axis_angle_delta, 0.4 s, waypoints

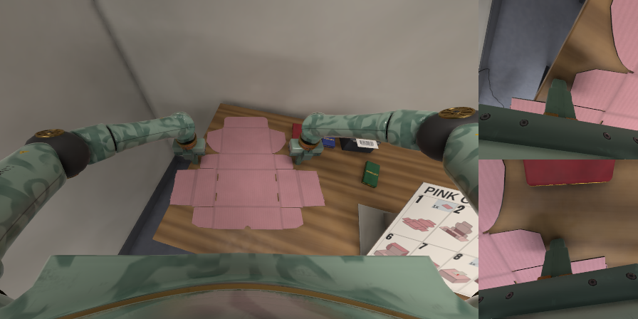R 503 -240 812, 0 -1 -100, -2 -100 1, 0. L 505 182 812, 0 0 -100, -1 -100 0, 0. Base. Head 0 57. Camera 112 0 1435, 54 0 -84, 0 -100 0

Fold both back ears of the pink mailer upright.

right position: 0.0 1.2 0.0; rotation: -0.51 -0.84 0.18 0.1
left position: -0.1 -1.1 0.0; rotation: -0.69 -0.62 0.38 0.2; gripper: 0.0
base: 0.0 0.0 0.0
head: 0.1 0.0
